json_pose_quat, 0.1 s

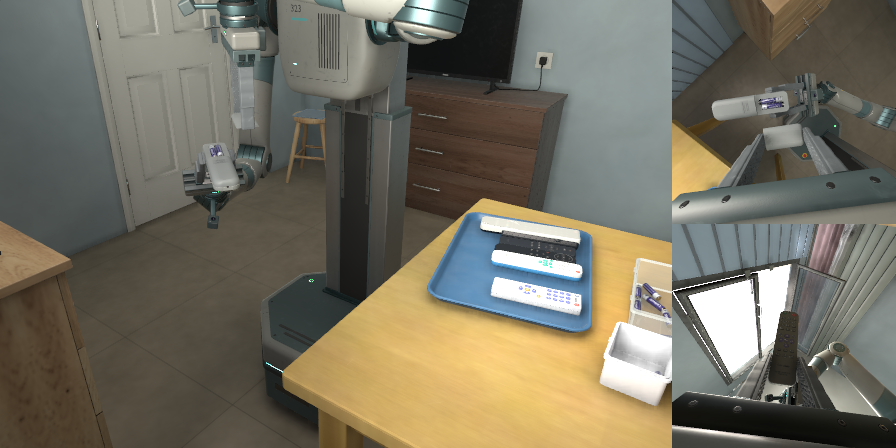R 531 62 208, 45 65 61, -82 57 0, 45. L 479 94 288, -8 -11 -99, -56 -81 14, 69. Camera 1159 795 526, -73 -52 -44, -58 81 0
{"right": {"position": [0.531, 0.062, 0.208], "rotation": [0.796, -0.205, 0.391, 0.413], "gripper": 0.045}, "left": {"position": [0.479, 0.094, 0.288], "rotation": [0.066, 0.952, -0.297, -0.021], "gripper": 0.069}}

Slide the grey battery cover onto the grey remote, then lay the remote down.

{"right": {"position": [0.531, 0.062, 0.209], "rotation": [0.797, -0.205, 0.390, 0.414], "gripper": 0.035}, "left": {"position": [0.484, 0.089, 0.287], "gripper": 0.067}}
